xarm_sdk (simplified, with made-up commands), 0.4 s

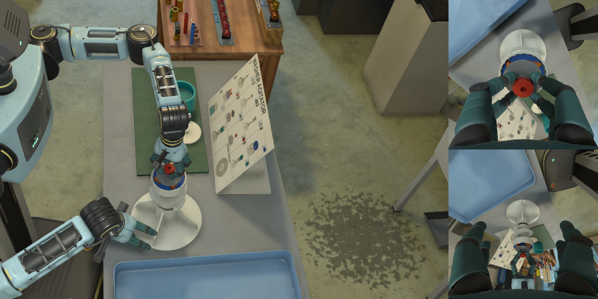R 409 -235 341, 11 41 -91, -97 26 0, 112, tips 19 -66 131, 19 66 131, -19 66 131, -19 -66 131. L 476 4 288, 0 0 -100, -94 33 0, 20, tips 19 18 131, 19 -18 131, -19 -18 131, -19 18 131. Base. Camera 589 -855 1516, 2 62 -79, 99 12 12
right.set_servo_cartesian([408.9, -235.4, 340.9, -180.0, 25.0, -105.1])
right.set_gripper_position(850)
right.move_thumb(18.6, -65.9, 131.2)
right.move_index(18.6, 65.7, 131.2)
right.move_middle(-18.6, 65.7, 131.2)
right.move_ring(-18.6, -65.7, 131.2)
left.set_servo_cartesian([476.2, 3.6, 287.7, 179.7, 0.1, -109.2])
left.set_gripper_position(152)
left.move_thumb(19.0, 18.0, 131.4)
left.move_index(18.6, -18.2, 131.2)
left.move_middle(-18.6, -18.0, 130.7)
left.move_ring(-18.6, 18.2, 130.9)
base.move(0.0, 0.0, 0.0)

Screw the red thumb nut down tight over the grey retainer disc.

right.set_servo_cartesian([408.7, -235.4, 340.6, -180.0, 24.9, -105.1])
left.set_servo_cartesian([476.2, 3.3, 287.7, 179.9, 0.3, -50.7])
left.set_gripper_position(151)
left.move_thumb(19.0, 17.9, 131.4)
left.move_index(18.6, -18.6, 131.2)
left.move_middle(-18.6, -17.9, 130.7)
left.move_ring(-18.6, 18.7, 130.9)
base.move(0.0, -0.1, 0.0)
